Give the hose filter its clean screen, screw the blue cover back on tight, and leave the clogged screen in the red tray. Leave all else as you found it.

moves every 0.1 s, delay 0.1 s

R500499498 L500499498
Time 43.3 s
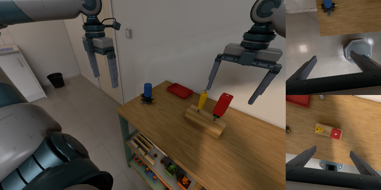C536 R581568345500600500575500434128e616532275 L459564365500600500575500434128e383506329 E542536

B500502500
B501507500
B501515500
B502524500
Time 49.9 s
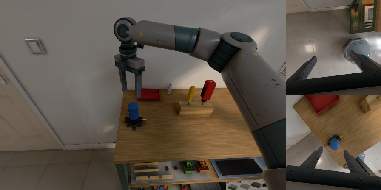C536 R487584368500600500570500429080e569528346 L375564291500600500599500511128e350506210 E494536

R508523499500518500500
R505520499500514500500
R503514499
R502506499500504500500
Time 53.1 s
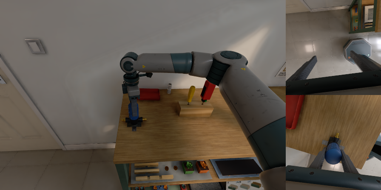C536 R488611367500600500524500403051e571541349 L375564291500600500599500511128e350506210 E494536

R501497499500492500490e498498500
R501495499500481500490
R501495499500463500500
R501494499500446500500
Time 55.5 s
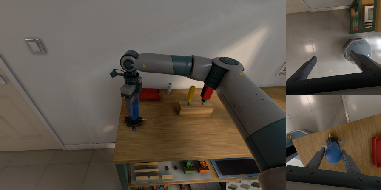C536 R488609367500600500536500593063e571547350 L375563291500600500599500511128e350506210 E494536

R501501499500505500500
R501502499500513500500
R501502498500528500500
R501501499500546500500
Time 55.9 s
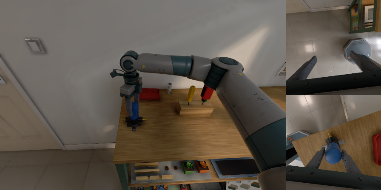C536 R488610367500600500548500588063e571547350 L375563291500600500599500511128e350506210 E494536

R501500499500560500500
R501499499500568501500
R501499499500571501500
R501499499500572500500e500492499
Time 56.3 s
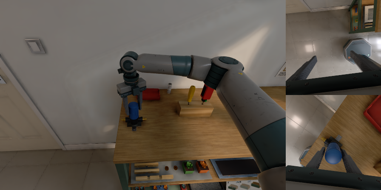C536 R488610367500600500594500534063e571546349 L375563291500600500599500511128e350506210 E494536

R501499499500572500500
R501499499500572500500
R501499499500572500500
R501499499500572500500
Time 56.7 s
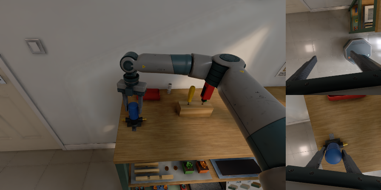C536 R488611367500600500593500464063e571544349 L375564291500600500599500511128e350506210 E494536

R501499499500572500500
R501499499501572500500
R501499499501572500500e497491499
R501499499501572500500
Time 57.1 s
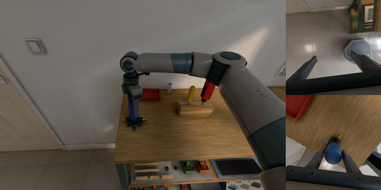C536 R488611367500600500536500407063e571542349 L375564291500600500599500511128e350506210 E494536

R501499499500572500500
R501498499500572501500
R501499499500572501500e499489498
R501499499501572500500
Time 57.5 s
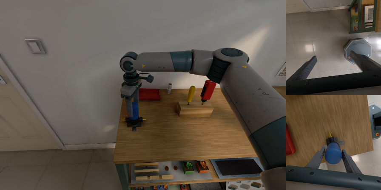C536 R488611367500600500447500415063e571538348 L375564291500600500599500511128e350506210 E494536

R501499499501572500500
R501499499500572500500
R501499499500572500500
R502498499500572500500
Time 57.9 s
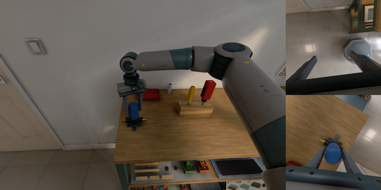C536 R488611367500600500402500482063e570534348 L375564291500600500599500511128e350506210 E494536

R501498499500572500500
R501499499500572500500e495487497
R501499499500572500500
R501499500501572500500
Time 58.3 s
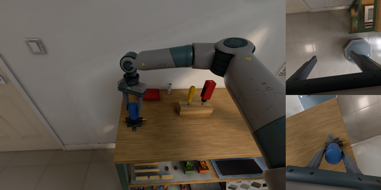C536 R488611367500600500420500561063e569530346 L375564291500600500599500511128e350506210 E494536

R501499499501559500500
R501499499500537500500
hold
R501499499500505500500
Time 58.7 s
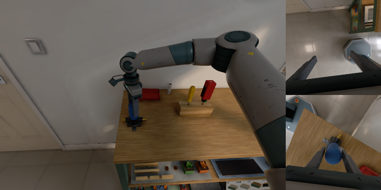C536 R488611367500600500461500592063e569527346 L375564291500600500599500511128e350506210 E494536

hold
hold
hold
R501499499500500500460
R502499499500500500460
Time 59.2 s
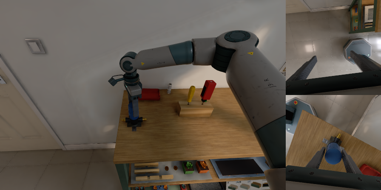C536 R488611367500600500463500593063e568527346 L375564291500600500599500511128e350506210 E494536

R502499499500500500460
hold
R501499499
R501499499500500500460
R501498499500498500490
R501496499500492500490
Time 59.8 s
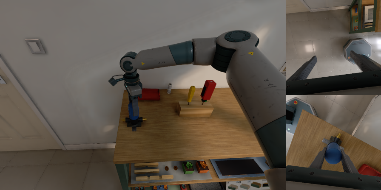C536 R488611367500600500463500593051e568527345 L375564291500600500599500511128e350506210 E494536

R501494499500481500490
R501493499500463500500
R501493499500446500500
R501493499500434500500
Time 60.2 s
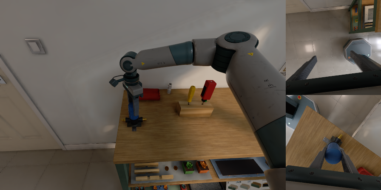C536 R488610367500600500440500580051e569529346 L375564291500600500599500511128e350506210 E494536

R501494499500430500500
R501494499500429500500e501511503
R501494499499428500500e500508502
R501494499499428500500e500509502
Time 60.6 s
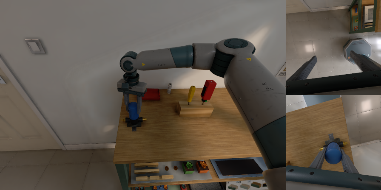C536 R488610367500600500401500513051e570533347 L375564291500600500599500511128e350506209 E494536

R502494499499428500500
R502494499500428500500
R502494499500428500500
R502494499500428499500
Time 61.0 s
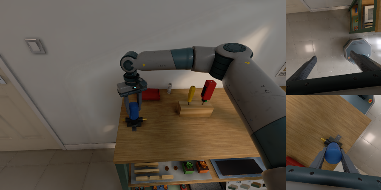C536 R488610367500600500417500444051e571536347 L375564291500600500599500511128e350506210 E494536

R502494499500428499500
R502494499500428499500
R502495499500428499500e496507502
R502495499500428499500e498505501
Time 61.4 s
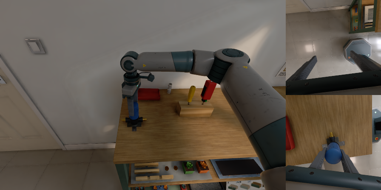C536 R488610367500600500485500401051e571540348 L375564291500600500599500511128e350506209 E494536

R502495499500428499500e497504501
R502495499500428499500
R502495499500428499500
R502495499500428499500
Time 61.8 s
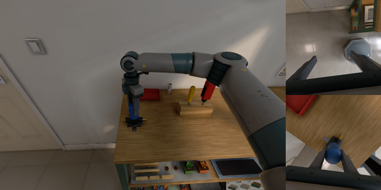C536 R488610367500600500570500429051e571543349 L375564291500600500599500511128e350506210 E494536

R502495499500428500500
R502495499500428500500
R502495499500428500500
R502495499500428500500e496504501
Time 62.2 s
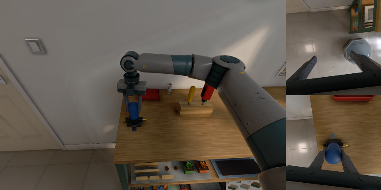C536 R488610367500600499600500504051e571546349 L375564291500600500599500511128e350506210 E494536

R502495499500428500500e496503501
R501496499500428500500e498501500
R501496499500431500500
R501496499500450500500
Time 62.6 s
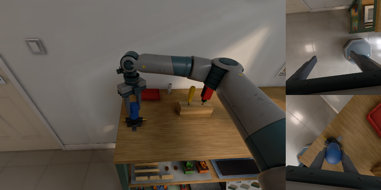C536 R488610367500600500572500569051e571547349 L375564291500600500599500511128e350506210 E494536

hold
hold
hold
hold
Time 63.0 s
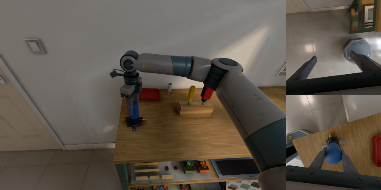C536 R488610367500600500537500593051e571547350 L375563291500600500599500511128e350506210 E494536

hold
R501496499500500500514
R501496499500500500512
hold
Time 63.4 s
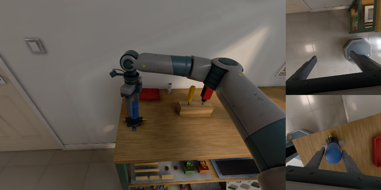C536 R488609367500600500536500593064e571547350 L375563291500600500599500511128e350506210 E494536

hold
R501501499500504500500
R501502499500512500500
R501502499500527500500
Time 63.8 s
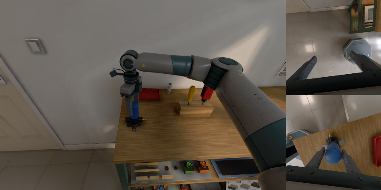C536 R488609367500600500540500592063e571547350 L375564291500600500599500511128e350506210 E494536

R501501499500546500500
R501500499501561500500
R502499499501569500500
R502499499501571500500
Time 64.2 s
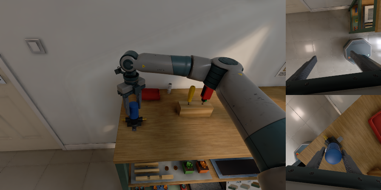C536 R488610367500600500585500553063e571546350 L375564291500600500599500511128e350506210 E494536

R502499499500572500500
R501499499500572501500e500492499
R500499499500572501500
R501499499500572501500
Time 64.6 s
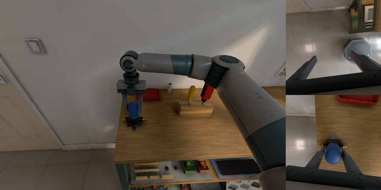C536 R488610367500600500596500473063e571544349 L375564291500600500599500511128e350506210 E494536

R501499499500572500500
R501499499500572500500
R501499499500572500500
R501499499500572500500
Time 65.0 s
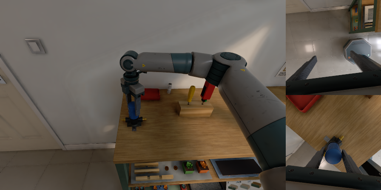C536 R488610367500600500554500416063e571543349 L375564291500600500599500511128e350506210 E494536

R501499499500572500500e498491499
R501499499501572500500
R501499499501572500500
R501499499501572500500
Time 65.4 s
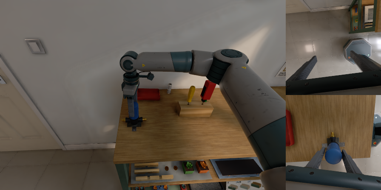C536 R488610367500600500465500406063e570539349 L375564291500600500599500511128e350506210 E494536

R501499499500572500500
R501499499500572500500e498490498
R501498499500572500500
R501498499501572500500
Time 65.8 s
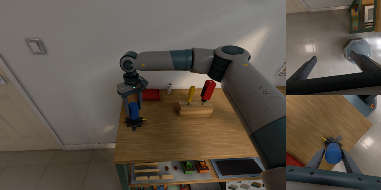C536 R488610367500600499407500463063e570536348 L375564291500600500599500511128e350506210 E494536

R501499499501571500500
R502499499501571500500
R501499499500572500500e496487497
R501499499500572500500
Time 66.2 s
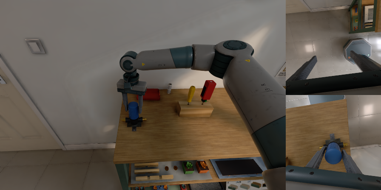C536 R488610367500600500409500542063e570532347 L375564291500600500599500511128e350506210 E494536

R501499499500572500500
R501499499501560500500
R501499499500538500500
hold
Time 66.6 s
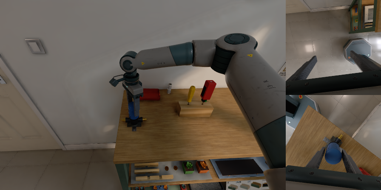C536 R488610367500600500459500591063e569528346 L375564291500600500599500511128e350506210 E494536

hold
hold
hold
R501499499501500500460
R501499499501500500460
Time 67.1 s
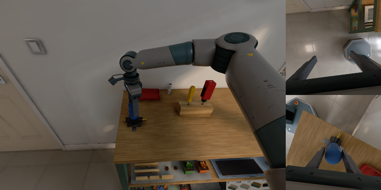C536 R488610367500600499463501593063e569528346 L375564291500600500599500511128e350506210 E494536

R501499499500500500460
hold
hold
R501499499500500500490
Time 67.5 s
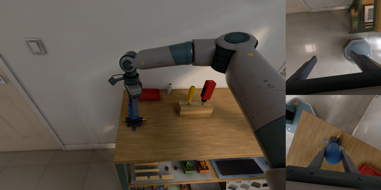C536 R488610367500600500463500593051e569528346 L375564291500600500599500511128e350506210 E494536

R501498499500498501490
R502496499500492500490
R502494499500481500500
R502493499500463501500
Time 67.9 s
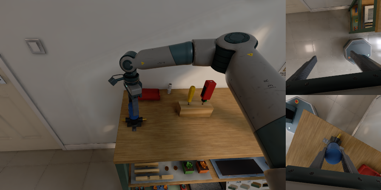C536 R488610367500600500455500589051e569528346 L375564291500600500599500511128e350506210 E494536

R501493499500446501500
R501493499500435500500
R501493499500430500500
R501493499500428500500e500511503
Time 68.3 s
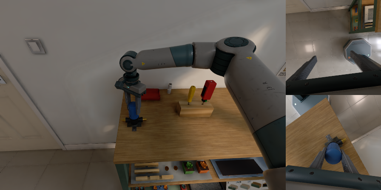C536 R488610367500600500414500552051e570531346 L375564291500600500599500511128e350506209 E494536

R501493499499428500500e500509502
R501494499499428500500e500508502
R501494499499428500500
R501494499499428500500
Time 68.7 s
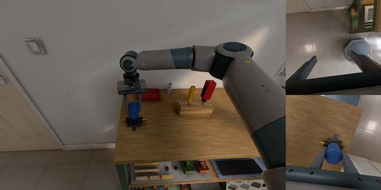C536 R488610367500600500407500462051e571536347 L375564291500600500599500511128e350506210 E494536

R501494499499428500500
R501494499499428500500
R501494498499428500500
R501494498500428499500
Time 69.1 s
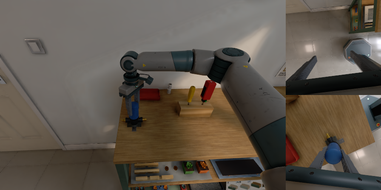C536 R488610367500600500465500406051e571540348 L375564291500600500599500511128e350506210 E494536

R501494498500428499500
R501494498500428499500e497505501
R501495498500428499500e496504501
R502495498500428499500e496504501
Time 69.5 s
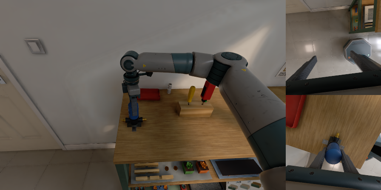C536 R488610367499600500545500411051e571543349 L375564291500600500599500511128e350506209 E494536

R502495498500428499500e497505501
R502495499500428499500
R502495499500427499500
R501495498500427499500
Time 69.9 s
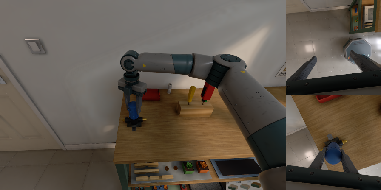C536 R488610367500600500596500473051e571545349 L375564291500600500599500511128e350506209 E494536

R501495498500428500500
R501495498500428500500
R501495498500428500500
R502495499500428500500
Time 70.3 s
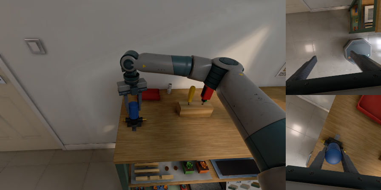C536 R488609367500600500590500544051e571547349 L375564291500600500599500511128e350506209 E494536

R502496499500432500500e499500500
R502496499500451500500e498499500
R502496499500473500500
hold
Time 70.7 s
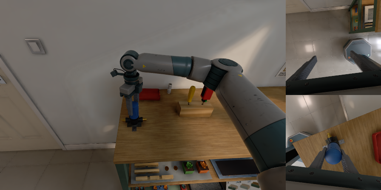C536 R488609367500600500538500592051e571548350 L375564291500600500599500511128e350506210 E494536

hold
hold
hold
R501496499500500500515
R502496499500500500512
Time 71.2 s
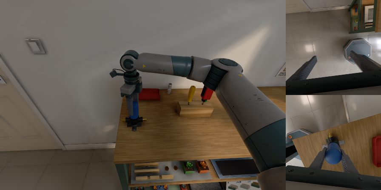C536 R488609367500600500536500593051e571548350 L375564291500600500599500511128e350506210 E494536

hold
R501500498
R501501499500505500500
R501502499500513500500
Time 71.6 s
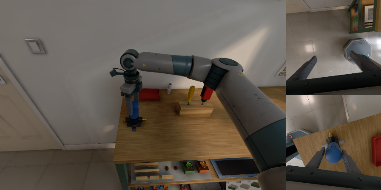C536 R488608367500600500536500593063e571548350 L375564291500600500599500511128e350506210 E494536

R501502499500528500500
R501501499500546500500
R501500499500560500500
R501499499501568500500
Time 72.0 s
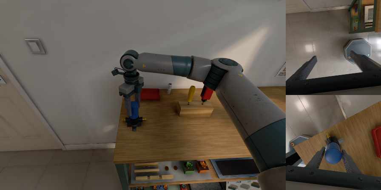C536 R488609367500600499559500581063e571548350 L375564291500600500599500511128e350506210 E494536

R501499499501571500500
R501499499501572500500
R501499499500572500500e500492499
R501499499500572500500
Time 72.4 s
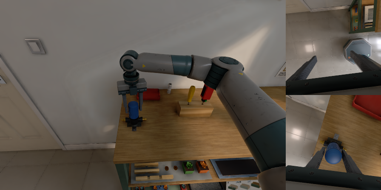C536 R488609367500600500599500514063e571546350 L375564291500600500599500511128e350506210 E494536

R501499499500572501500
R501499499500572501500
R501499499500572500500
R501499499500572500500
